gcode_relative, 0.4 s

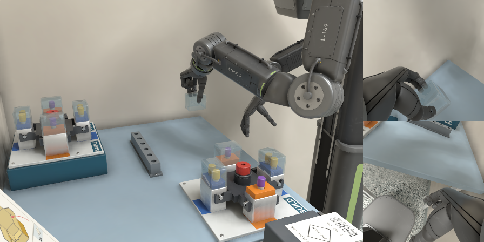R 119 -130 837, -39 22 -90, 92 1 -39, 81, tips 13 -10 103, 18 89 104, 3 90 105, -11 90 102, -24 88 86. L 348 -37 984, 5 -11 -99, -38 92 -12, 35, tips 13 -15 104, 20 -62 105, 6 -63 105, -9 -35 47, -18 -35 43. Base. Camera 383 956 1287, 1 -93 -36, -100 -1 0

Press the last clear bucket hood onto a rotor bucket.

T1 G91 G1 X-0.1 Y0.5 Z0.1
T2 G91 G1 X-28.8 Y86.9 Z1.0 A0.0 B0.0 C0.0 S20.3
